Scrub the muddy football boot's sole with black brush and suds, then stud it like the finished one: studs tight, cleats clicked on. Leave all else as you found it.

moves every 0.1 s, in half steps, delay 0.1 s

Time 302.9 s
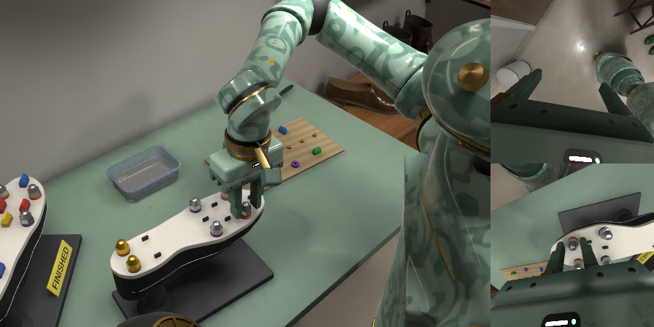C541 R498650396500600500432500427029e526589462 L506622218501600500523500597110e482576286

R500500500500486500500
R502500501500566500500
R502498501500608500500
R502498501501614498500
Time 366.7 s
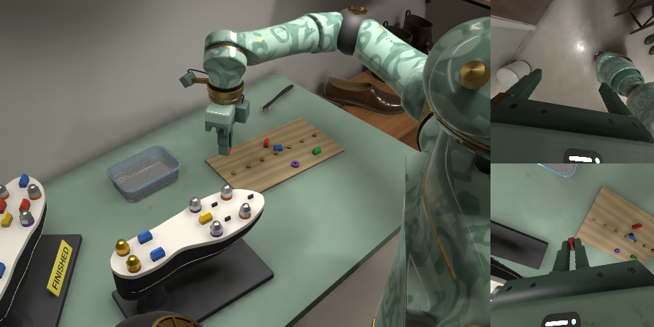C541 R488660446500600500521500598011e550609483 L506622218501600500523500597110e482576286

R495456431500460500500
R495456431500460500500
R497456431500460500500
R498458429500460500500
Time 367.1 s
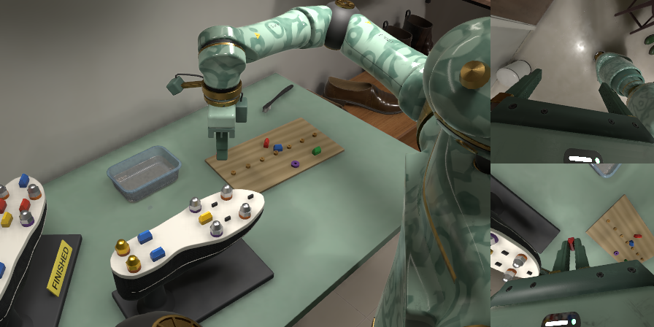C541 R487651431500600501491499600011e541604478 L506622217501600500523500597110e482576286

R498460429498460499500
R496466429498462499500
R497478425500462500500
R496490420500462500500
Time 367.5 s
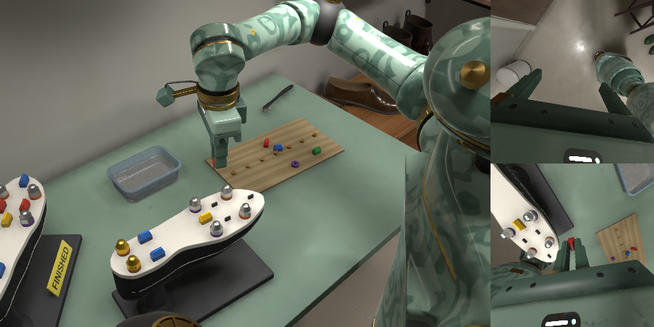C541 R486644416500600500463500593011e531599470 L506622218501600500523500597110e482576286

R497504425500464500500
R497514433498468499500
R499524456498478499500
R499528479498490499500
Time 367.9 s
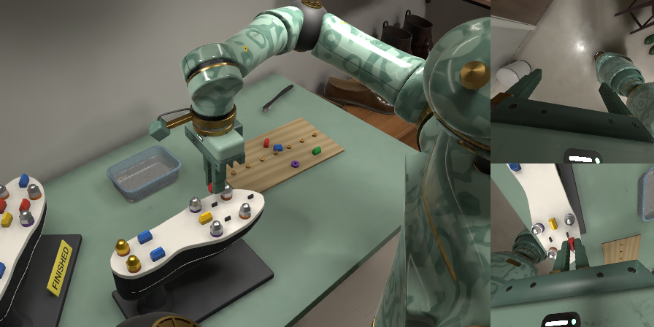C541 R485646402501600500443500582011e523599462 L506622217501600500523500597110e482576286

R500520494499496502500
hold
hold
hold
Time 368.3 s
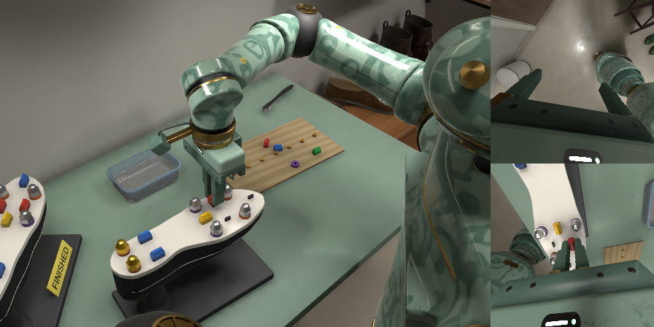C541 R485649401500600500442500581011e523601462 L506622217501600500523500597110e482576286

R502502501
R502506501
R502508501
R500510500
R500510500
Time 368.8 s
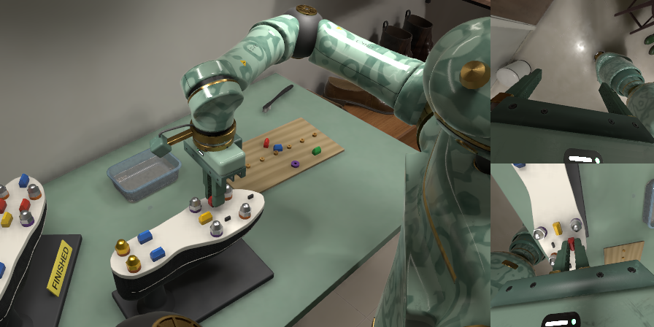C541 R485651401500600500442500581011e523602462 L506622217501600500523500597110e482576286

R500510500
R502506501
hold
hold
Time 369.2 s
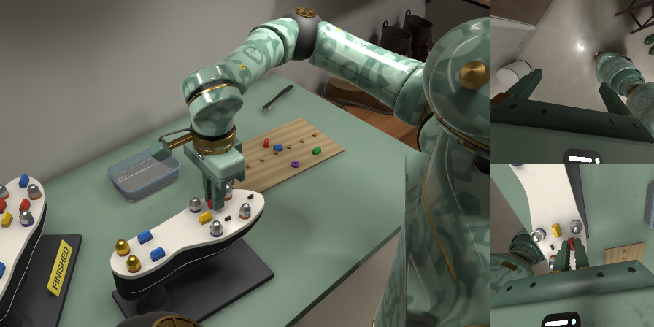C541 R485652401500600500442500581011e523603462 L506622217501600500523500597110e482576286

R502508501
R500514500
R500518500
R502520501
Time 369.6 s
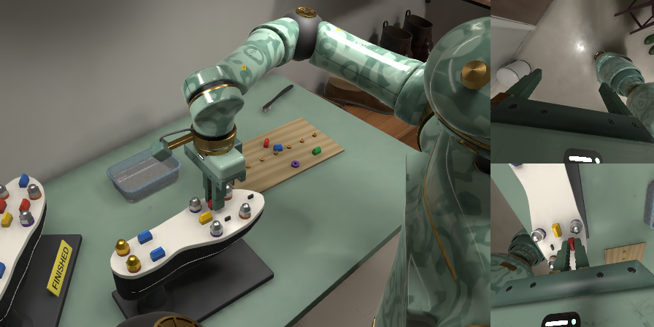C541 R485652401499600500442500581011e523603462 L506622217501600500523500597110e482576286

R502522501
hold
hold
R502508501
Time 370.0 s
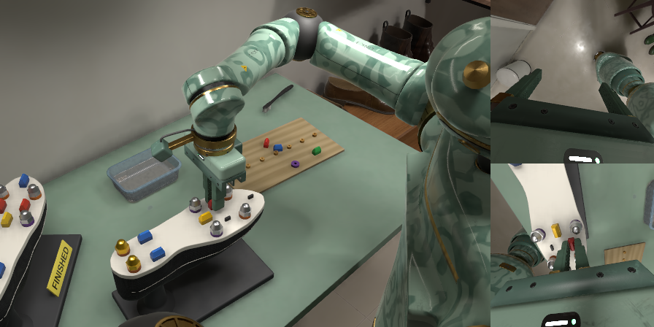C541 R485652401499600500442499581011e523603462 L506622217501600500523500597110e482576286

R502498501
R502496501
hold
hold
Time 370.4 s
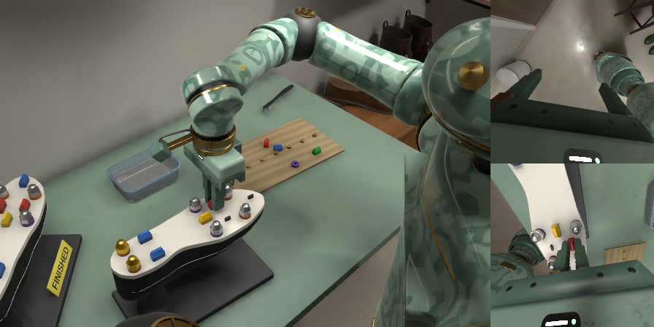C541 R485652401500600500442500581011e523603462 L506622217501600500523500597110e482576286

hold
R502498501500500500500
hold
hold
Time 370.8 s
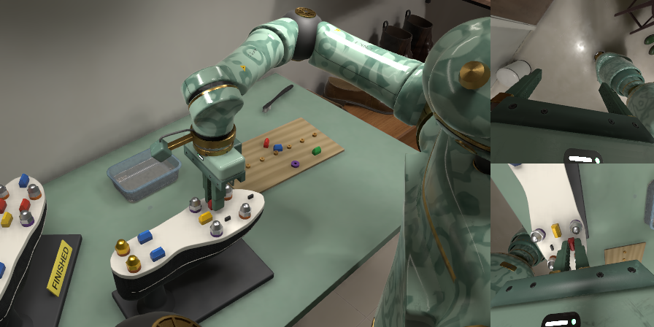C541 R485652401499600500442499581011e523603462 L506622217501600500523500597110e482576286

hold
hold
hold
hold
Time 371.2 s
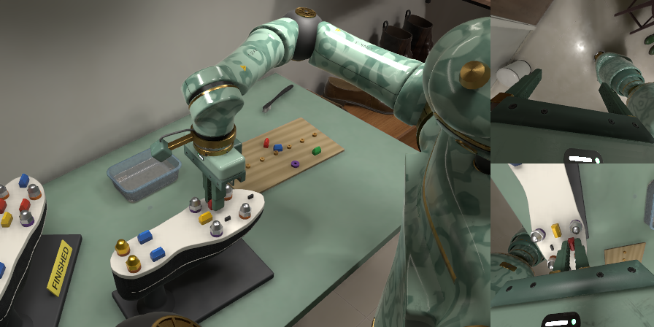C541 R485652401499600500442500581011e523603462 L506622217501600500523500597110e482576286

hold
R502498501500500500510
R502498501500500500507
hold
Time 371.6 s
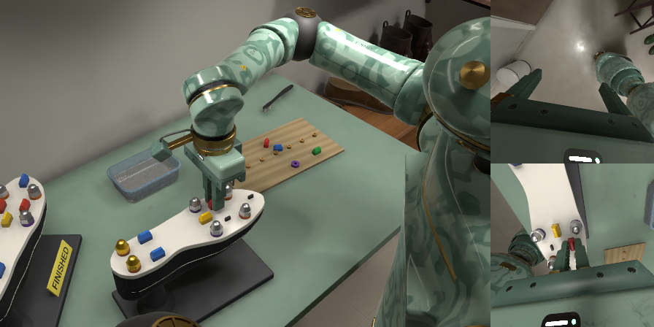C541 R485652401499600500442500581019e523603462 L506622217501600500523500597110e482576286

R500488500
R500472500
R507464520501496498500
R519466555500488500504
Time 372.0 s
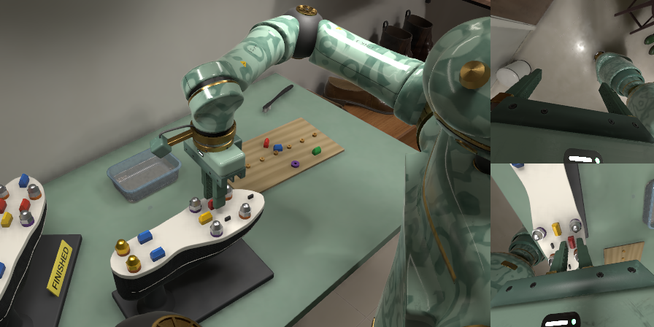C541 R485649402499600500441500581018e524600463 L506622217501600500523500597110e482576286

R527478588500482500500
R533494604500478500500
R532514606500476500500
R531530603500476500500
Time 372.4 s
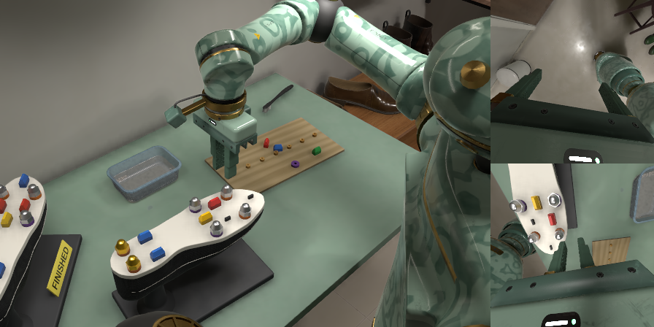C541 R491645420499600500431500572022e539599476 L506622218501600500523500597110e482576286

R530542601502476501500
R530546599502476501500
R531548597500476500500
R531550597501476498500
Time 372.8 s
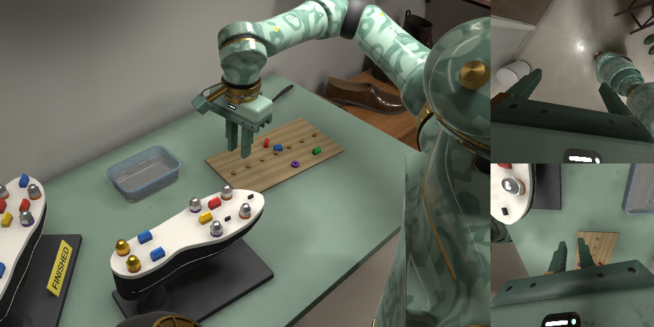C541 R497654441499600499419500559022e557603485 L506622217501600500523500597110e482576286

R530550599502476499500
R529548596502478501500
R529548596501478502500
R529548596502476501500
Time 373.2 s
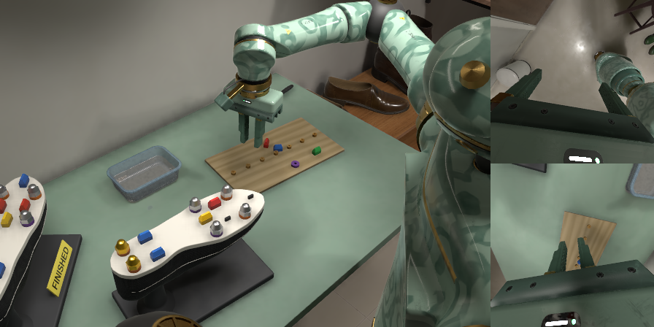C541 R503665461500600499411500545022e572608488 L506622217501600500523500597110e482576286

R531548597502476501500
R529548596500476500500
R527550594500478500500
R527552588502480501500
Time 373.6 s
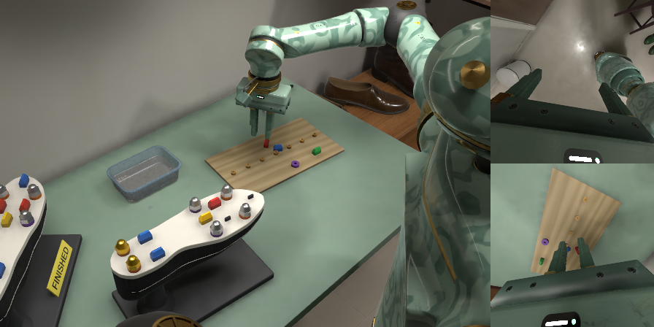C541 R510676482500600499404500528022e581611489 L506622217501600500523500597110e482576286

R520548565502484501500
R512542534
R503528511502496501500
R499512502
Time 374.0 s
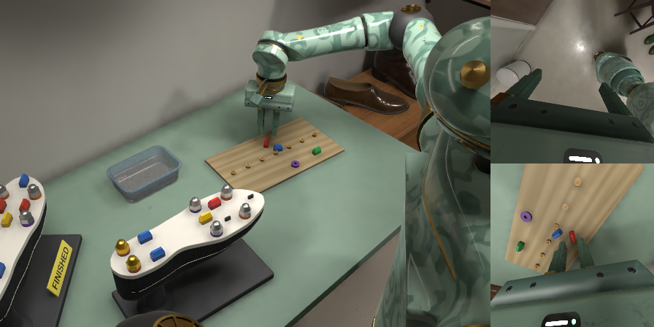C541 R514685493501600500402501519022e583612489 L506622218501600500523500597110e482576286

hold
hold
R501500498
R499508498
R499520498
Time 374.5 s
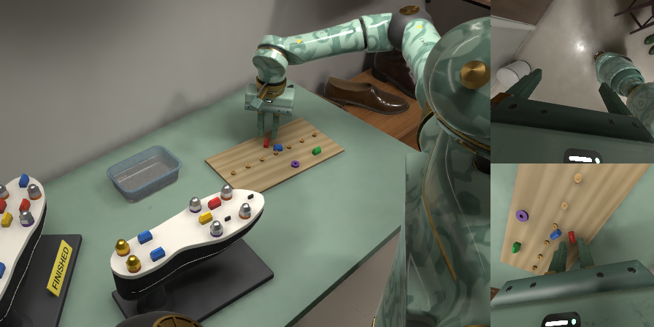C541 R513687493500600500402500518022e582612489 L506622218501600500523500597110e482576286

R501526498
R502524501
R500514500
hold
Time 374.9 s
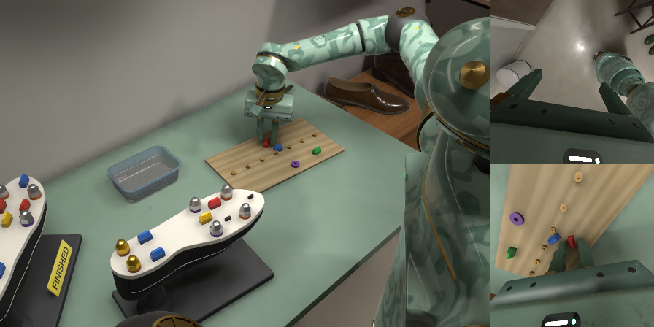C541 R513691493500600500402500518022e581613489 L506622218501600500523500597110e482576286

hold
R502498501500500500478
hold
hold
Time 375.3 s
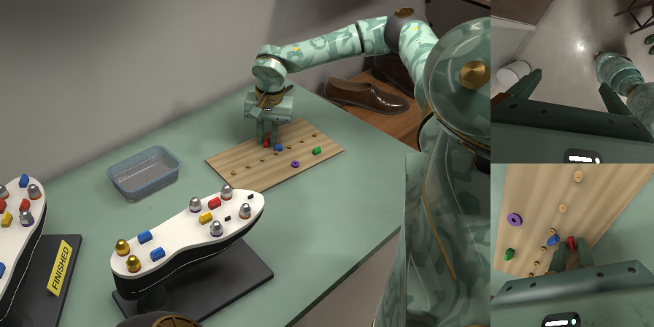C541 R513692493500600500402500518011e581613489 L506622218501600500523500597110e482576286

hold
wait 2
R500484500
R499464496
R496444474500506500500
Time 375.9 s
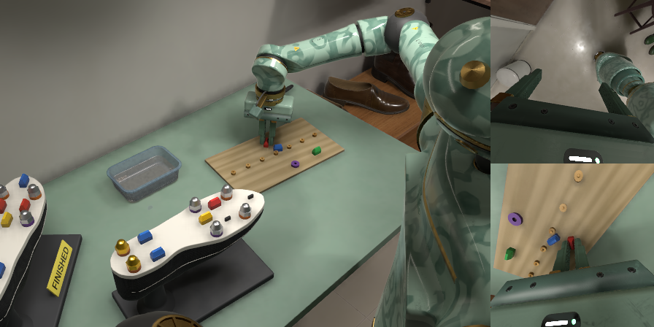C541 R513690493500600500402500519011e582613489 L506622218501600500523500597110e482576286

R492432450500512500500
R486434426500516500500
R482442411498518499500
R481446406498520499500e467484500
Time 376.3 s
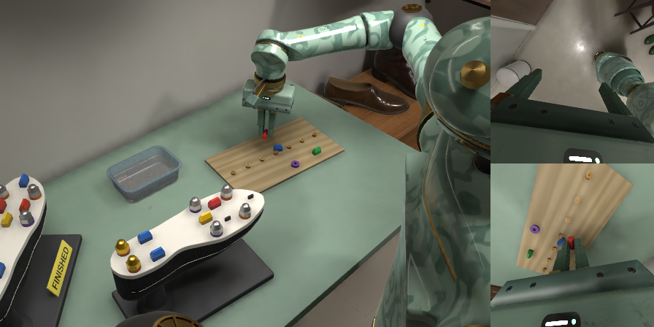C541 R511676482500600501404499527011e581611489 L506622217501600500523500597110e482576286

R482446404498522499500
R480446404498522499500
R482448404499522498500
R480446404498522499500
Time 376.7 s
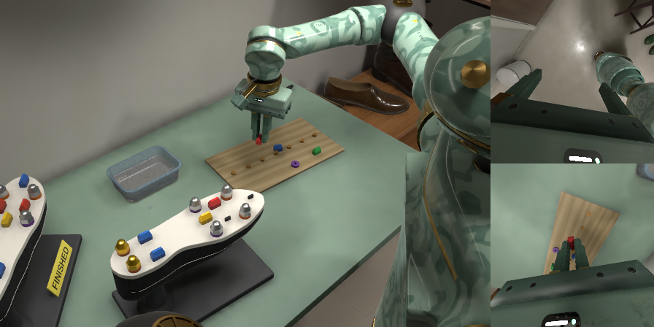C541 R506665461500600500409500543011e571607488 L506622217501600500523500597110e482576286

R482448404498522499500
R482446402498522499500
R482446404500520500500
R480448404500520500500e421468469
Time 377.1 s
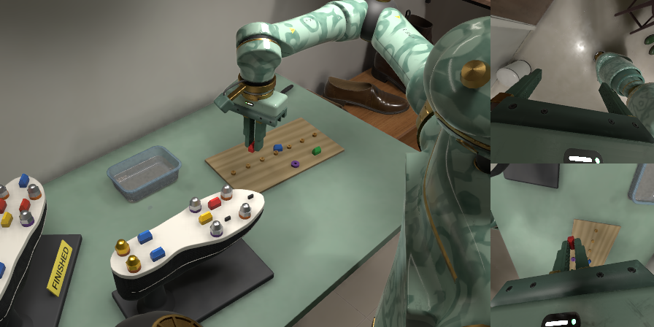C541 R502654441500600500418500557011e556603485 L506622218501600500523500597110e482576286

R480452402498522499500
R481462400498522499500
R480474396498522499500
R478486393500522500500
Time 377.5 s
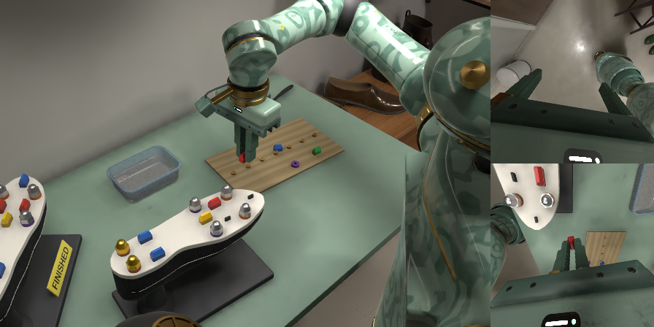C541 R497645420500600500427500569011e538598475 L506622218501600500523500597110e482576286

R478494393500522500500
R479506399498520499500
R481516413498518501500
R489524446498512501500
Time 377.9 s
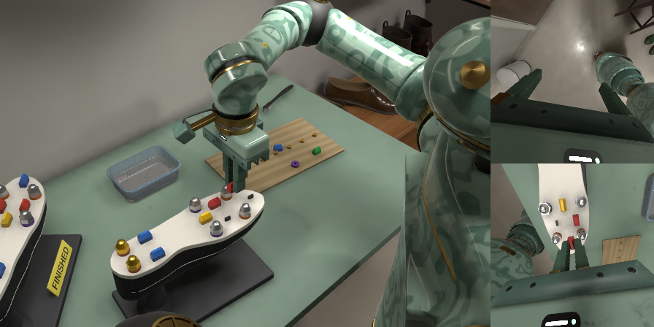C541 R492645399501600500439500579011e522598461 L506622217501600500523500597110e482576286

R496528476
R499520496
R500508500
hold
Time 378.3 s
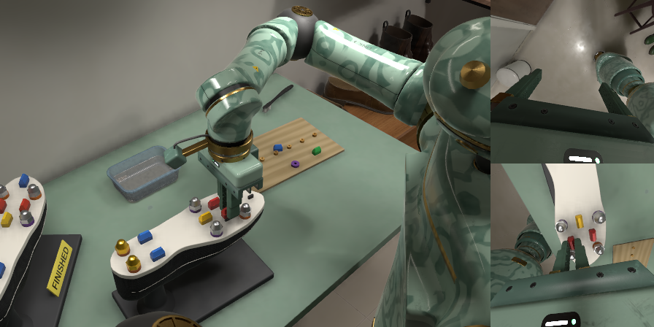C541 R491649393500600500442500581011e520601459 L506622218501600500523500597110e482576286

hold
hold
R499504502
R499508502
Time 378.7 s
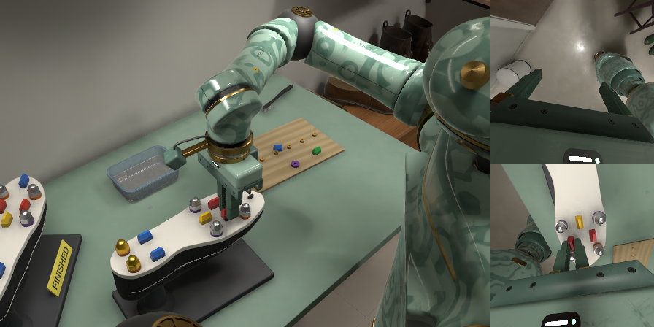C541 R491650393500600500442500581011e520601459 L506622217501600500523500597110e482576286

R500510500
R502508501
R502508501
R500508500
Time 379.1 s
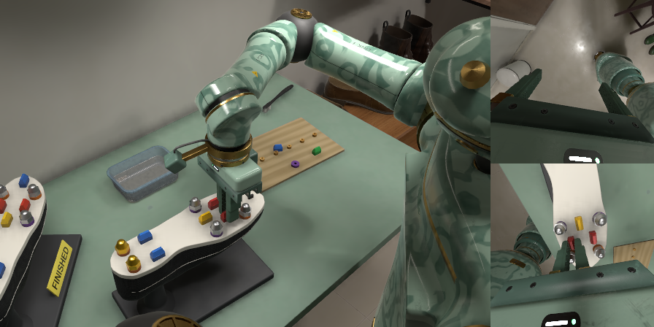C541 R491652394500600500442500581011e520602459 L506622217501600500523500597110e482576286

hold
R500502500
hold
hold
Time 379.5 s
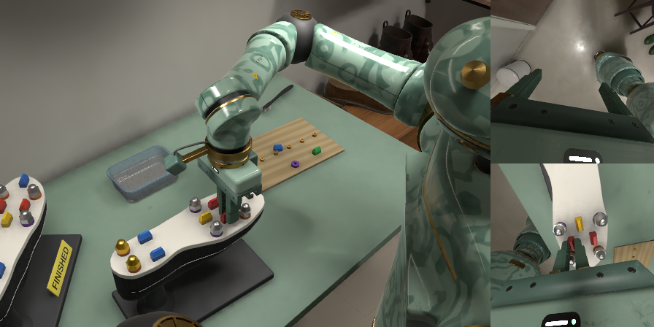C541 R491652394500600500442500581011e520603459 L506622217501600500523500597110e482576286

R502506501
R502512501
R502516501
R502520501
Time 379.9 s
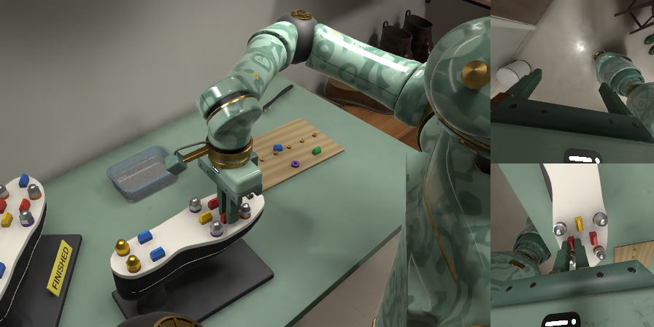C541 R491652394499600500442500581011e520603459 L506622217501600500523500597110e482576286

R500520500
hold
hold
R500508500
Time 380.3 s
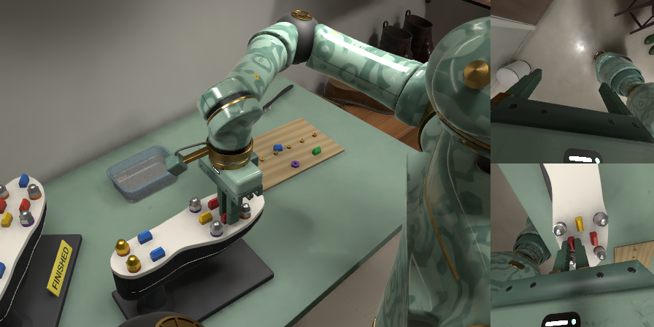C541 R491653394499600500442500581011e520603459 L506622217501600500523500597110e482576286

R500498500
R502494501
hold
hold
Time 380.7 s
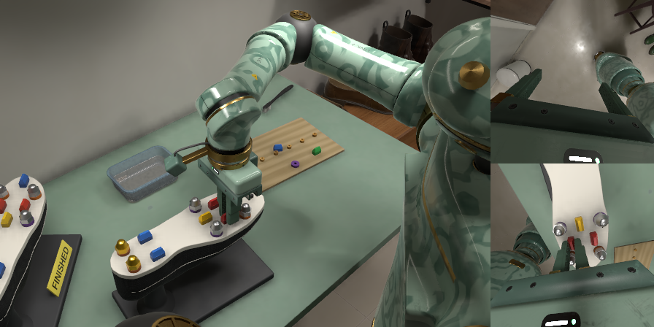C541 R491653394500600500442500581011e520603459 L506622217501600500523500597110e482576286

R502498501
hold
hold
hold
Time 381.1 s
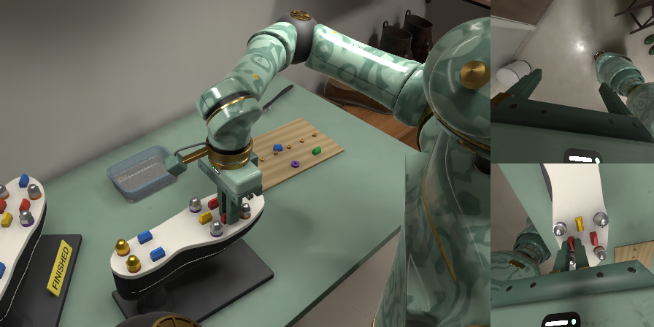C541 R491653394500600500442500581011e520603459 L506622217501600500523500597110e482576286

hold
hold
hold
hold
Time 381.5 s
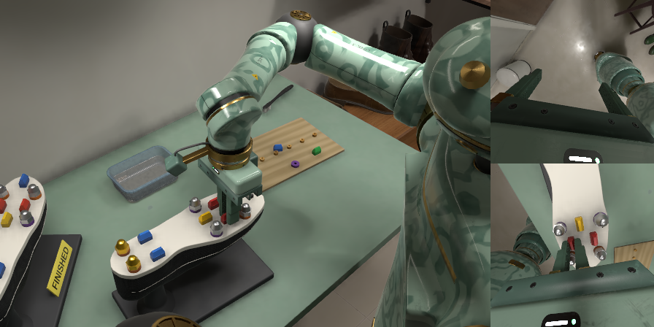C541 R491653394500600500442500581011e520603459 L506622217501600500523500597110e482576286

R502500501500500500510
R502500501500500500507
hold
hold
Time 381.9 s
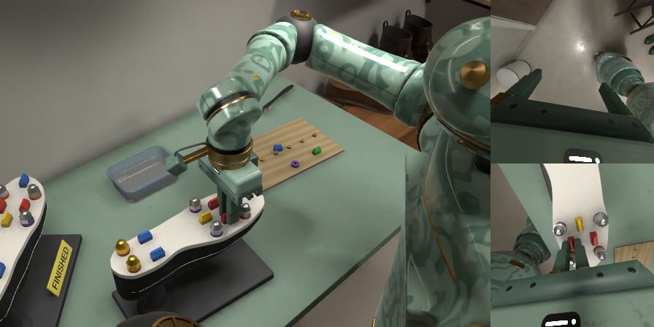C541 R491653394500600500442500581011e520603459 L506622217501600500523500597110e482576286

hold
hold
R500494500
R500480500
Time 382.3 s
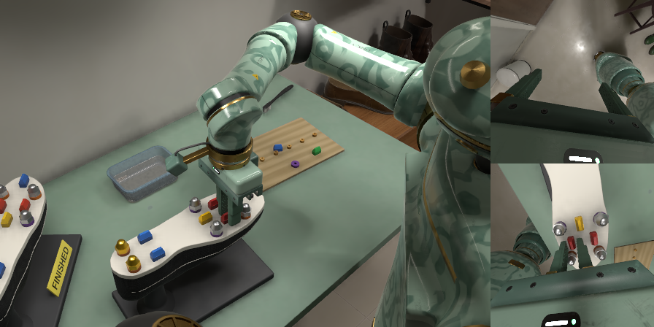C541 R491652394500600500442500581018e520603459 L506622218501600500523500597110e482576286

R503466505
R510462532502504501500
R519466561502508501504
R527480586500512500500
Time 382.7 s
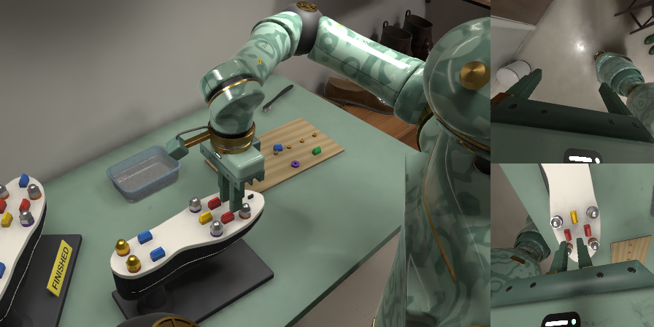C541 R493645400500600500444500583019e525598464 L506622217501600500523500597110e482576286

R533494597500512500500
R533504602500512500500
R532512601501512498500
R530526599501514498500
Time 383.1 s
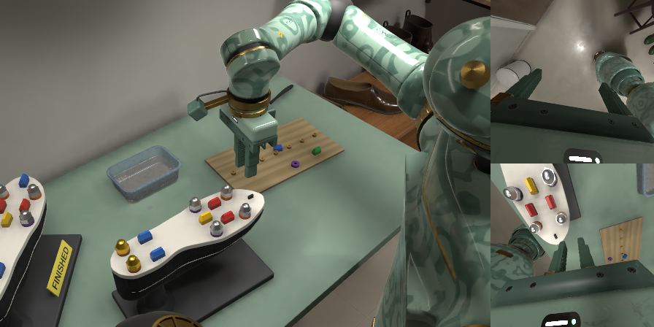C541 R500646420500600499452500587022e543600478 L506622217501600500523500597110e482576286

R529538596502514501500
R530546592502512501500
R530548591500512500500
R528550590500512500500
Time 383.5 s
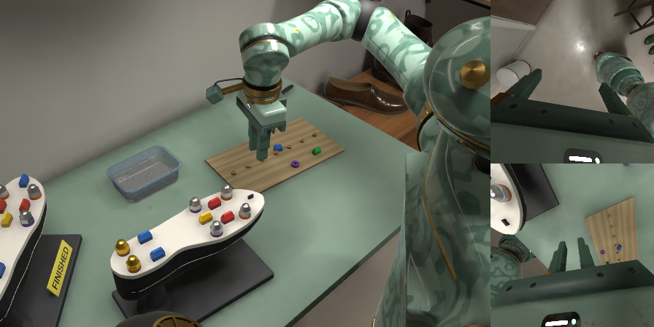C541 R506655440500600499460501592022e562605486 L506622217501600500523500597110e482576286

R528548590502512501500
R528548590502514499500
R528548590502514501500
R528550590502512501500
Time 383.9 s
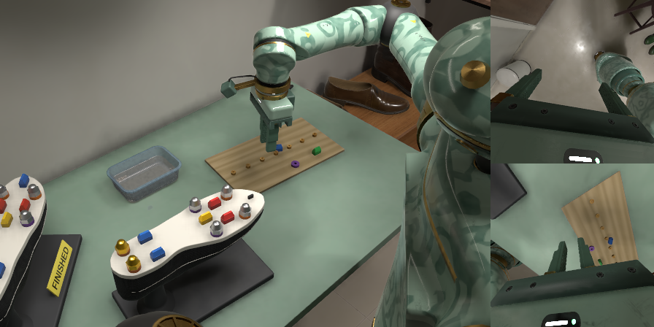C541 R512665459500600500469500595022e578609489 L506622217501600500523500597110e482576286

R528550590500512500500
R527548588500512500500
R527550588502514501500
R524550581502512501500
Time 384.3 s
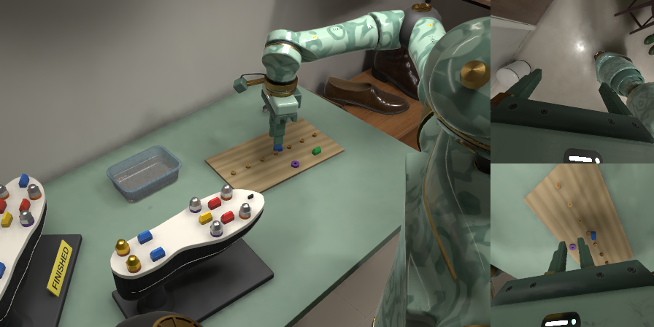C541 R518676478500600500478500597022e589611489 L506622218501600500523500597110e482576286

R521550570500510500500
R514544543
R506534518502502501500
R501518504
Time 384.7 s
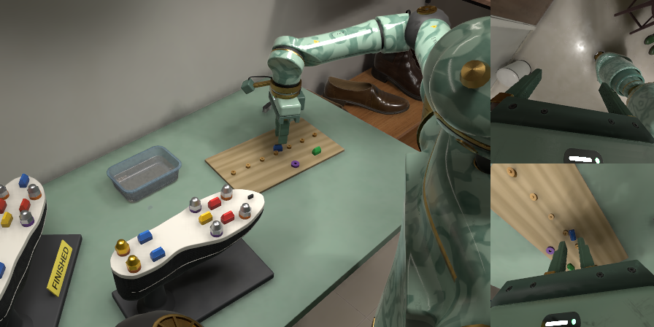C541 R521686488500600500482501598022e591612488 L506622218501600500523500597110e482576286

hold
hold
R501500498
R501506498
R501514498
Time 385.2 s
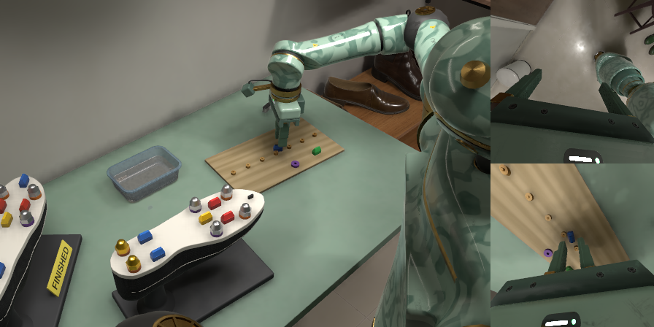C541 R521687488500600500482500598022e591612488 L506622217501600500523500597110e482576286

R500520500
R500520500
R500512500
R502504499
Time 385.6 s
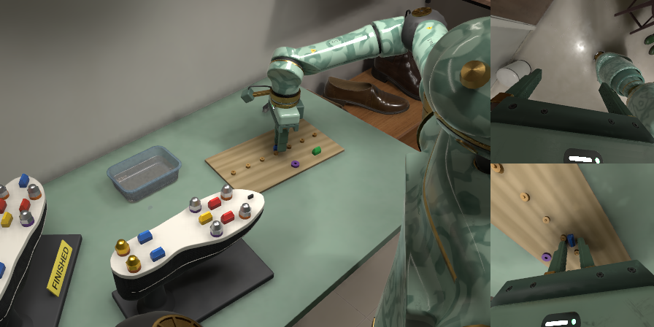C541 R521691488500600500482500598022e589613488 L506622218501600500523500597110e482576286

hold
R502500501500500500478
hold
hold
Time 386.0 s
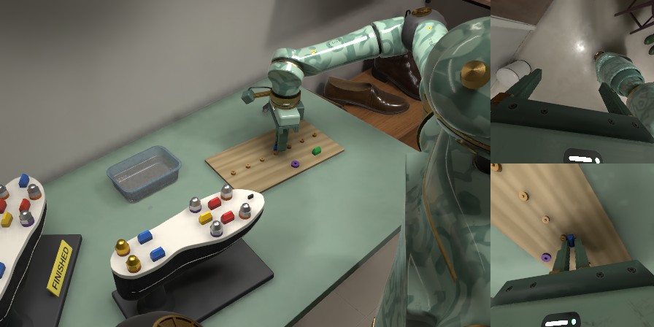C541 R521689488499600500482499598002e590612488 L506622217501600500523500597110e482576286

hold
hold
hold
hold
R504508501
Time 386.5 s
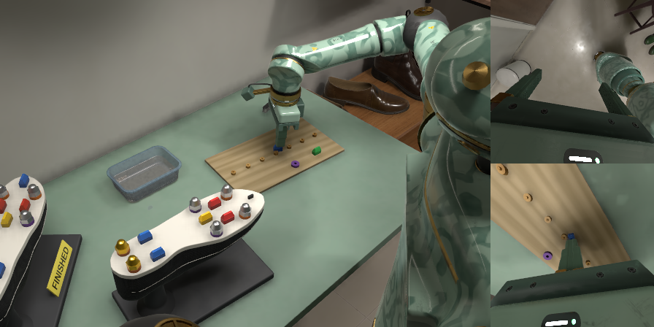C541 R521689488499600500482500598000e590612488 L506622217501600500523500597110e482576286

R504500501
R508492502
R510486503500500500522
R506488502
